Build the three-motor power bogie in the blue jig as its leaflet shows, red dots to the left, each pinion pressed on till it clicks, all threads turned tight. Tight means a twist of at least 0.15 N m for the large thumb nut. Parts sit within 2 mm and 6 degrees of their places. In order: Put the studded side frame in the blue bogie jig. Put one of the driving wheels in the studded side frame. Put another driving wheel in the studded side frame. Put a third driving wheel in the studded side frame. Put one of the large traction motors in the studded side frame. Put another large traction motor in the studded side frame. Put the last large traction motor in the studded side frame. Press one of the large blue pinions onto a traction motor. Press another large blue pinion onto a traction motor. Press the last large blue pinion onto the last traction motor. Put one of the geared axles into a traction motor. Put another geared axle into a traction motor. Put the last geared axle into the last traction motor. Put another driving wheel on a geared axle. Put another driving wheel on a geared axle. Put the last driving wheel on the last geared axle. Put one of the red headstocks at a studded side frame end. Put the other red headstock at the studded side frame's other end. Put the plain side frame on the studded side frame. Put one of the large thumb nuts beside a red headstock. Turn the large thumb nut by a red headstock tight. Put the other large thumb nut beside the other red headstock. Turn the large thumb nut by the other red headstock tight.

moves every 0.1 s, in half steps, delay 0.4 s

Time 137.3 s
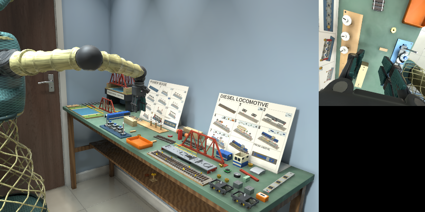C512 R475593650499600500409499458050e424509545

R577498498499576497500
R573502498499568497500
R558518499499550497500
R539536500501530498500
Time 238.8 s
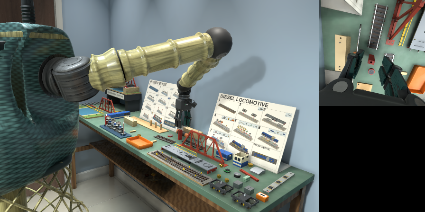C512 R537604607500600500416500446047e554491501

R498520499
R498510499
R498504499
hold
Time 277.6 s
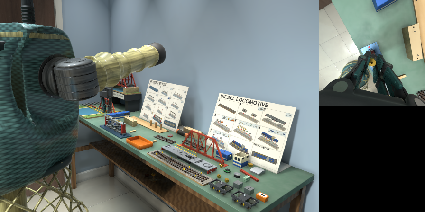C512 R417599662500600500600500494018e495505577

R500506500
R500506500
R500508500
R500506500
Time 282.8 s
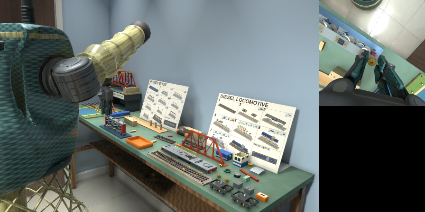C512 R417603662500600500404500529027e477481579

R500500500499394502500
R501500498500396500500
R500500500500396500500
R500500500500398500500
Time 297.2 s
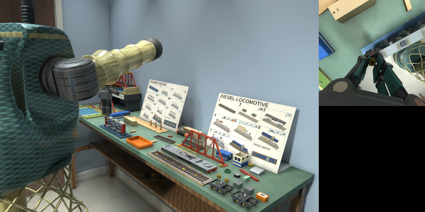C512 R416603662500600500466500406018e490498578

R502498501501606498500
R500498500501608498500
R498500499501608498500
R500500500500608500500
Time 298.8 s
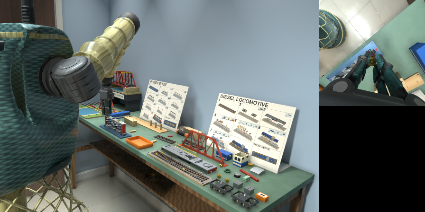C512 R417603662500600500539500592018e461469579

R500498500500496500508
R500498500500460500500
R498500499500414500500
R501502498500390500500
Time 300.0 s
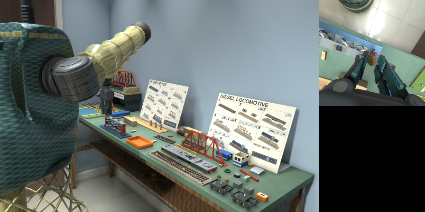C512 R417603662500600500418500557027e479482579

R502500501500394500500
R500500500498394499500
R498500499498396499500
R498500499500396500500e517524498
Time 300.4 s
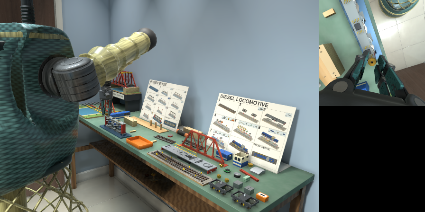C512 R417603662500600500405500469027e485490579

R500500500499396502500
R500500500500398500500
R500500500500398500500
R500500500500398500500
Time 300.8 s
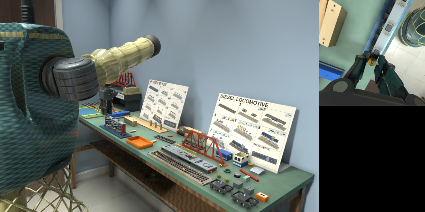C512 R417603662501600500446500416027e489496578

R500500500500398500500
R501500498498396499500
R498500499498396499500
R497500501500398500500
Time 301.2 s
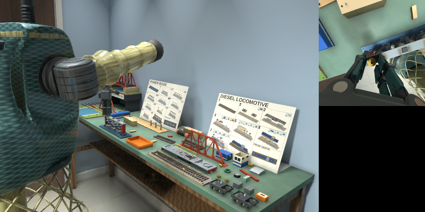C512 R417603662500600501530500405027e493502578

R498500499500398500500
R500500500500398500500
R500500500500398500500
R500500500500424500489
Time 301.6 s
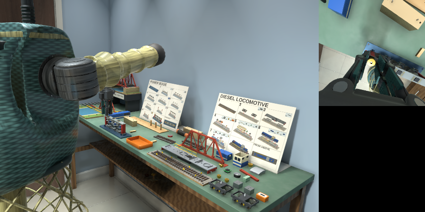C512 R416603662500600500589500454027e495507578

R500500500500500500500
R500500500500570500500
R500498500500598500500e489476503
R500498500500602500500
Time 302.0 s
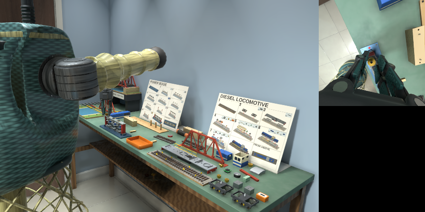C512 R417603662500600500599500512026e496510577

R500498500500602500496
R500498500500602500500
R500498500500602500500
R500498500501602498500
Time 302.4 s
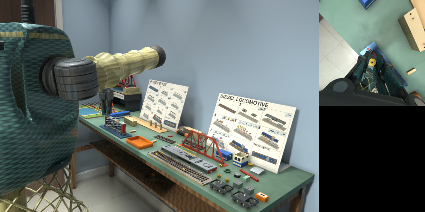C512 R417603662500600500588500452019e495506578

R500498500501602498500
R500498500500602500500
R500498500502602501500
R500498500502602501500
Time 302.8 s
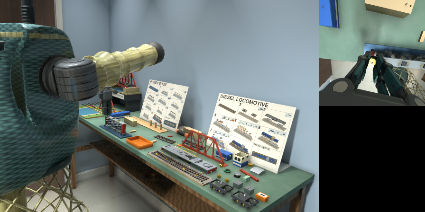C512 R417603662500600500519500402018e493502578

R500498500500602500500
R500498500500604500500e481466501
R500498500501606498500
R500498500501606498500
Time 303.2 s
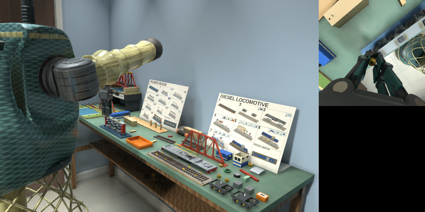C512 R417603662500600500454500411018e490498578

R500498500501606498500
R500498500500606500500
R500498500500606500500e469462501
R500498500501608498500
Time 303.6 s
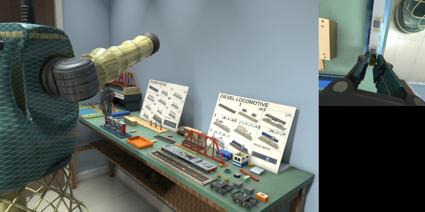C512 R417603662500600500404500471018e486491579

R500498500501608498500
R498498499500608500500
R500498500500610500500
R500498500501610498500e449458501
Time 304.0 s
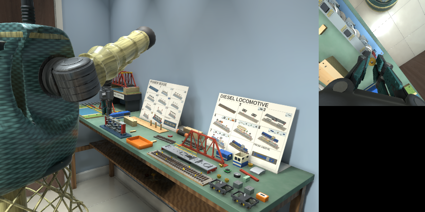C512 R417603662500600500419500558018e480483579

R500498500501610498500
R500498500500582500500
R500498500500538500500
hold
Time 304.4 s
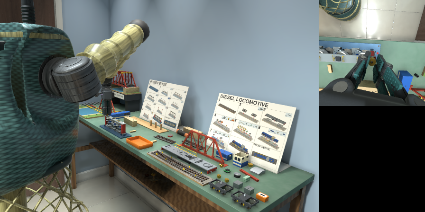C512 R417603662500600500488500599018e471476579

hold
R500498500500500500490
hold
hold
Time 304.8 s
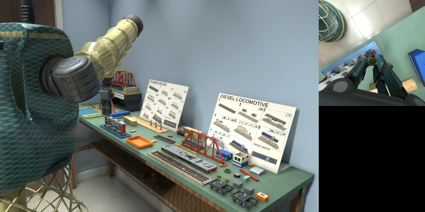C512 R417603662500600500515500599018e466472579

hold
hold
hold
R500498500500504500500
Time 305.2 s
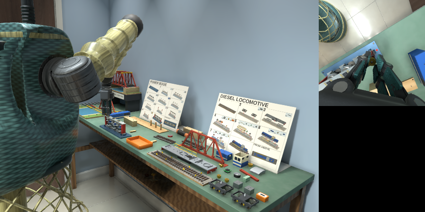C512 R417603662500600500516500599018e466472579

R500498500500520500500e509506501
R500498500500536500500e506506501
R500498500500542500500
R500498500500540500500
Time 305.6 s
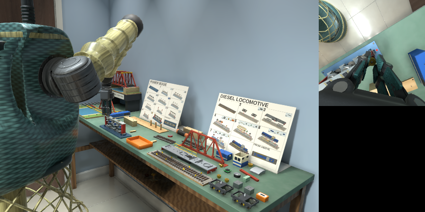C512 R417603662500600500516500599018e466472579

R500498500501536498500
R500498500500528500500
R500498500500516500500
hold
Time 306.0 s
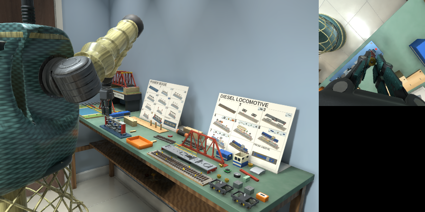C512 R417603662500600500543500590018e465472579

hold
R500498500500502500510
hold
hold
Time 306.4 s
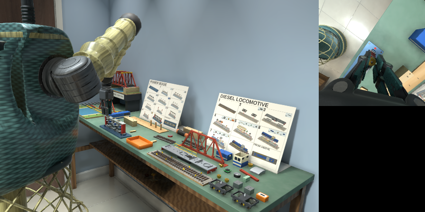C512 R417603662500600500553500585018e464471579

hold
R498496499
R498476499
R503456495500500500506
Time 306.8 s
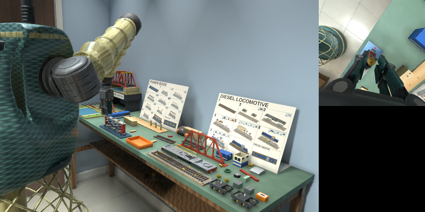C512 R417603662500600500554500584028e464470579

R516454479
R536466458
R565482431498502499500
R587494405497502498500
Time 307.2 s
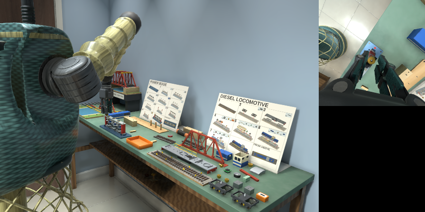C512 R417598662500600500554500584029e464467577

R597498392497502498500
R599500388497502498500
R599500388495500497500
R600500387496500495500
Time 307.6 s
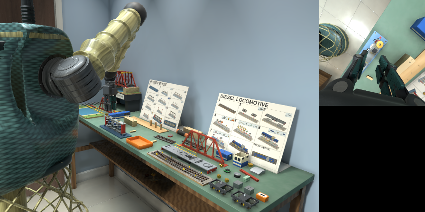C512 R430593647501600499555500584034e474456568

R601500388496502495500
R599500388495502497500
R599500388495502497500
R601500388495502497500
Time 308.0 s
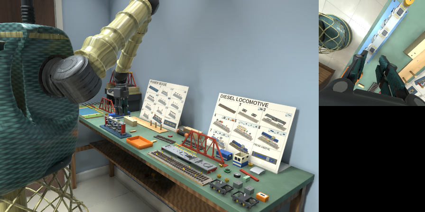C512 R452593623503600498555500583034e488445553

R600500389495502497500
R600500389494502494500
R601500388
R599500388495502497500
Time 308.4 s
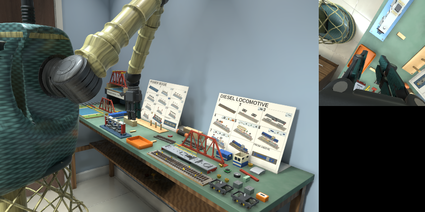C512 R476593595505600495557502582034e500438536

R599500388493502496500
R601500388494502494500
R600500389494502494500
R600500389
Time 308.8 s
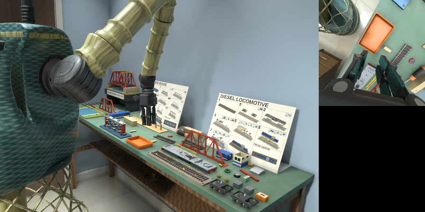C512 R495593574506600493558502581034e511433517

R601500388496500495500
R603500389494502494500
R600500389494502494500
R602500390494502494500
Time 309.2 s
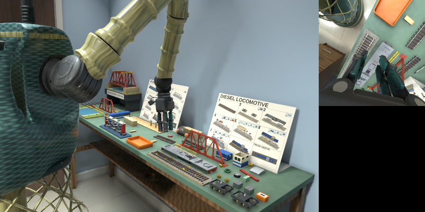C512 R520593547509599490559503581034e519431496

R605500390494502494500
R609500394494502494500
R620498415
R634498443496502495500
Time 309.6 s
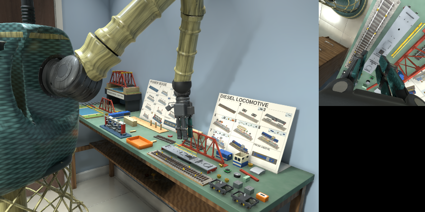C512 R539593526511599487560504580034e525431474

R644500481494502494500
R650500517494500494500
R645498544496500495500
R641498556497502494500
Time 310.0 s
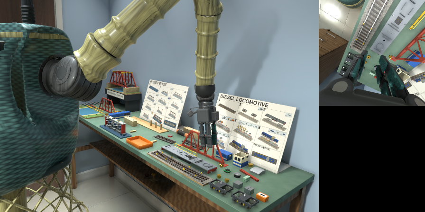C512 R564593507513598485561504579034e530436455

R634502556497502494500
R618512552
R580534537
R545556521500500496500
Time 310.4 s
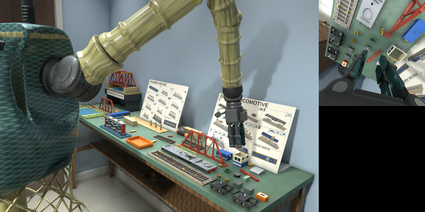C512 R599593516515597481563505578034e540448458

R519568511
R508568507
R504560505
R501546503
